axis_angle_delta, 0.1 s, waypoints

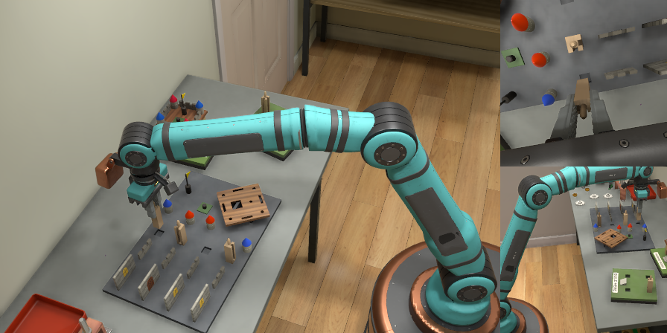R 892 80 103, 1 0 -100, 32 95 0, 18. Camera 491 995 1214, 11 -69 -71, -99 -12 -4

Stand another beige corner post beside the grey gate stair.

position: -5.1 -7.7 4.0; rotation: -0.29 0.96 0.06 0.4; gripper: 0.0
